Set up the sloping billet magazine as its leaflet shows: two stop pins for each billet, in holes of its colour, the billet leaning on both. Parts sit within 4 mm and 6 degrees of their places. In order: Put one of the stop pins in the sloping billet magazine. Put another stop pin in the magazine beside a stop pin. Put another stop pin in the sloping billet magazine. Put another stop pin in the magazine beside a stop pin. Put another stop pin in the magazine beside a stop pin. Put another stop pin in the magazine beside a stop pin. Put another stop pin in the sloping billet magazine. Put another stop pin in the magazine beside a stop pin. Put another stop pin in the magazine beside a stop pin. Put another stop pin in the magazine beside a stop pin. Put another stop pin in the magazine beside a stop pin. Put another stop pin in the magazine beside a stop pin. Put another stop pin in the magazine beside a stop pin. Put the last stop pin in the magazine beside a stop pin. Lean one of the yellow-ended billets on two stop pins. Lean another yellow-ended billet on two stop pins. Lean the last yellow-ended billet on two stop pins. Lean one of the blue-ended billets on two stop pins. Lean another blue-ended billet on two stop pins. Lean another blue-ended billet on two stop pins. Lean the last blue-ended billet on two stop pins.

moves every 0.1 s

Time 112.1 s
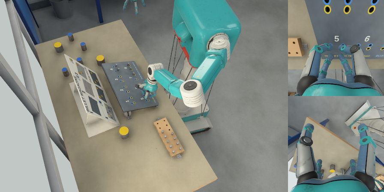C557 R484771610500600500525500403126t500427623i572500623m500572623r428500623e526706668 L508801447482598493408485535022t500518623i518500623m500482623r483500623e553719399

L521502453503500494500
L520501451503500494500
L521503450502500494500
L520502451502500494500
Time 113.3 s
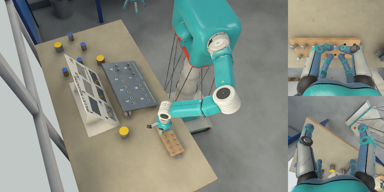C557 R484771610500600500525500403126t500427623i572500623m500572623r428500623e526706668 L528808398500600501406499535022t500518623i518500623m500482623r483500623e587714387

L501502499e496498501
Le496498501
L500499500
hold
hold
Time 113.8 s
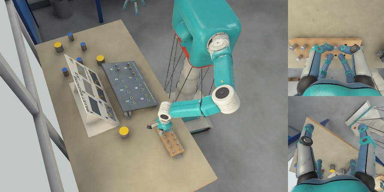C557 R484771610500600500525500403126t500427623i572500623m500572623r428500623e526706668 L528809397500600501406499535022t500518623i518500623m500482623r483500623e586713387

hold
L501505500
L501510499t500496500i496500500m500504500r504500500
L501512499m500505500
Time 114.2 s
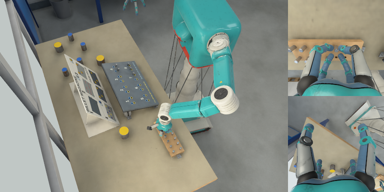C557 R484771610500600500525500403126t500427623i572500623m500572623r428500623e526706668 L528812397500600501406499535019t500516623i516500623m500484623r484500623e585714387

L500510500t500496500i495500500m500505500r505500500
L501505501t500496500i495500500m500505500r505500500
Lt500496500i495500500m500505500r505500500
L501499500t500496500i495500500m500505500r505500500
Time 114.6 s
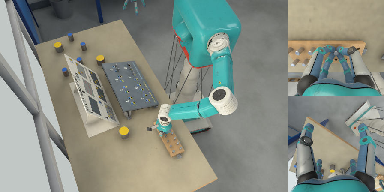C557 R484771610500600500525500403126t500427623i572500623m500572623r428500623e526706668 L528814397500600501406499535010t500512623i512500624m500488624r488500624e584716387

Lt500499500i498500499m500502499r502500499
L500498500t500493496i489500494m500511494r511500494
L500491500t500487492i481500487m500520487r519500487
L500483500t500484489i477500483m500524483r524500483
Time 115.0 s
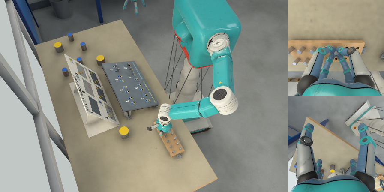C557 R484771610500600500525500403126t500427623i572500623m500572623r428500623e526706668 L528812397500600501406499535007t500510623i510500623m500490623r490500623e585715387

L500482503t500485490i478500485r523500484
L499485508r522500485
L494485519499500501500m500522485
L489484532498500502500
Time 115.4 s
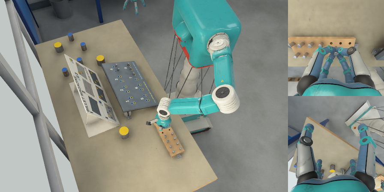C557 R484771610500600500525500403126t500427623i572500623m500572623r428500623e526706668 L526805403499600500406499535006t500510622i510500622m500490623r490500622e586712388

L485485543498500504500
L484487549498500504500
L483490551498500505500e470501507
L482491551498500506500
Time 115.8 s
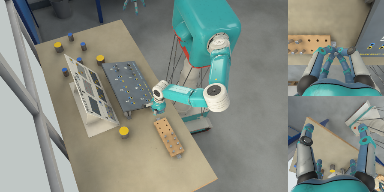C557 R484771610500600500525500403126t500427623i572500623m500572623r428500623e526706668 L518801424492600497407493535006t500510622i510500622m500490623r490500622e576713389

L481492551497500506500
L481493551497500506500
L480494552497500506500
L481494551497500506500e455508525
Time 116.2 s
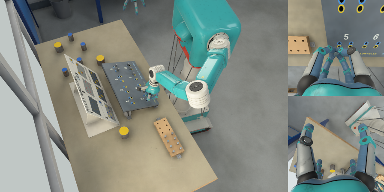C557 R484771610500600500525500403126t500427623i572500623m500572623r428500623e526706668 L509798447483598492407487536006t500510622i510500622m500490623r490500622e559716396

L481495551498500507500e456507529
L480495551498500507500
L480496551498500506500
L480498550498500506500
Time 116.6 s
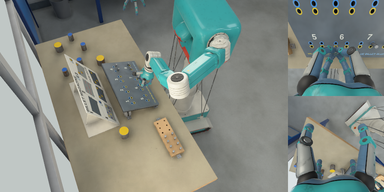C557 R484771610500600500525500403126t500427623i572500623m500572623r428500623e527706668 L499797469474596488409480536006t500510622i510500622m500490623r490500622e539720410

L481499546498500505500
L483501540498500504500e473506538
L487504528499500503500
L492506516
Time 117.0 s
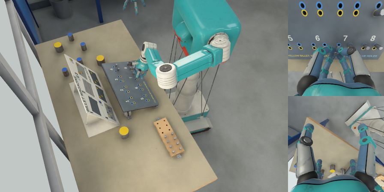C557 R484771611500600500525500403126t500427623i572500623m500572623r428500623e526706668 L492798484469594486410476537006t500510622i510500622m500490623r490500622e528723425

L496505507
L498502503
L499501501
hold
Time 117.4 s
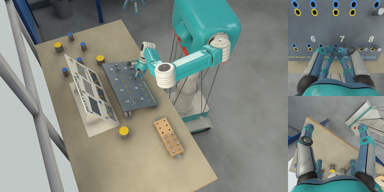C557 R484771610500600500525500403126t500427623i572500623m500572623r428500623e526706668 L490800485469594486410476537006t500510622i510500622m500490623r490500622e526725427

hold
hold
hold
L501500500
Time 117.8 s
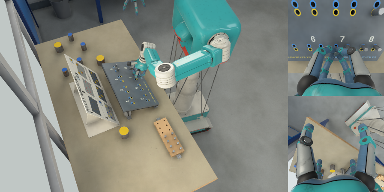C557 R484771610500600500525500403126t500427623i572500623m500572623r428500623e526706668 L490800485469594486410476537006t500510622i510500622m500490623r490500622e526725427

L501501499
L500503499
L499504499
L499505500
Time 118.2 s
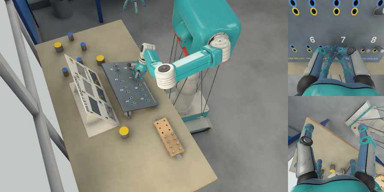C557 R484771610500600500525500403126t500427623i572500623m500572623r428500623e526706668 L490802485469594486410476537006t500510622i510500622m500490623r490500622e526726427

L499504500
L500502500
hold
hold
hold
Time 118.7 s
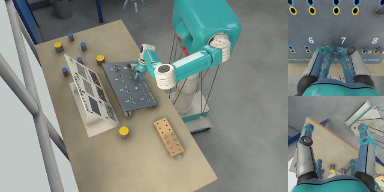C557 R484771610500600500525500403126t500427623i572500623m500572623r428500623e526706668 L490803485469594486410476537006t500510622i510500622m500490623r490500622e526727428

L500501500
L499503499
L499503499
L500502500t500489493i484500490m500518489r518500489
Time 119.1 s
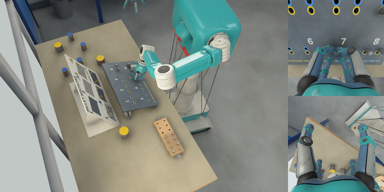C557 R484771610500600500525500403126t500427623i572500623m500572623r428500623e526706668 L489805484469594486410476537006t500510622i510500622m500490623r490500622e526728428

L500500500t500496498i494500497m500506497r506500497
L501499500t500501500i501500500m500499500r499500500
Lt500502500i502500500m500498500r498500500
Lt500503500i503500500m500497500r497500500
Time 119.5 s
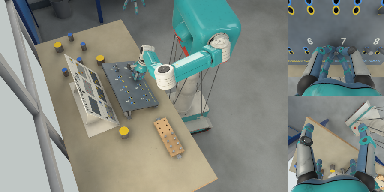C557 R484771610500600500525500403126t500427623i572500623m500572623r428500623e526706668 L489805485469594486410476537010t500512623i512500623m500488623r488500623e526728428

Lt500504500i503500500m500496500r496500500
Lt500505500i505500500m500495500r495500500
hold
L502494500m500497500
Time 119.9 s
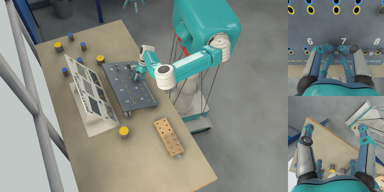C557 R484771610500600500525500403126t500427623i572500623m500572623r428500623e526706668 L489805485469594486410476537019t500517622i516500623m500484623r484500623e526728428

L504488501
L506486500
L508488496
L512491485r499500500
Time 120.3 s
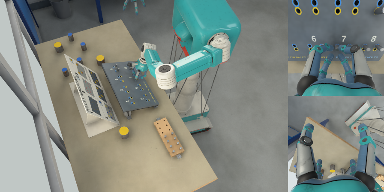C557 R484771611500600500525500403126t500427623i572500623m500572623r428500623e526706668 L492800484469594486410476537022t500518622i517500623m500483623r483500623e527725426

L517495473501500499500
L521499464501500497500
L524502457502500496500e529491464
L525504455502500495500
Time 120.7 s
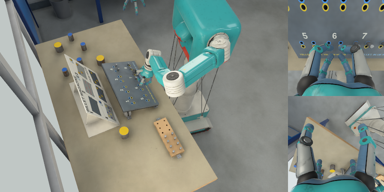C557 R484771610500600500525500403126t500427623i572500623m500572623r428500623e526706668 L501800469473595488409478536022t500518622i517500623m500482623r482500623e537722412

L524505454502500495500
L525505454503500495500
L525504454503500495500
L525504453502500494500
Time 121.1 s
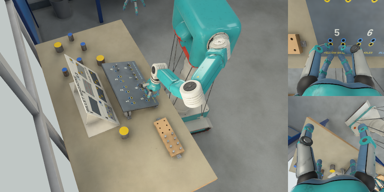C557 R484771610500600500525500403126t500427623i572500623m500572623r428500623e526706668 L512802449480598492408484535022t500518622i517500623m500482623r482500623e556719397

L524503454502500494500e542486480
L524502454503500494500
L525502454503500494500
L525502453502500494500
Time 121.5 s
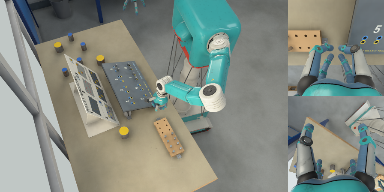C557 R484771610500600500525500403126t500427623i572500623m500572623r428500623e526706668 L523804429488599496407490535022t500518622i517500623m500482623r482500623e575714389

L524501454502500494500
L524501454502500495500
L525501454502500495500
L523502457502501496500
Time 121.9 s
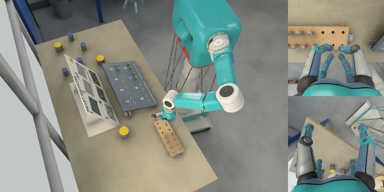C557 R484771610500600500525500403126t500427623i572500623m500572623r428500623e526706668 L534805408496600500406496534022t500518622i517500623m500482623r482500623e591710387

L520503462501501497500
L515504472500500498500
L509505483500500498500
L504504491500500499500
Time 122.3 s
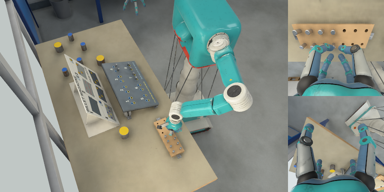C557 R484771610500600500525500403126t500427623i572500623m500572623r428500623e526706668 L541807396500600501406499535022t500518622i517500623m500482623r482500623e597709387

L502503496
hold
L501500500
hold
hold
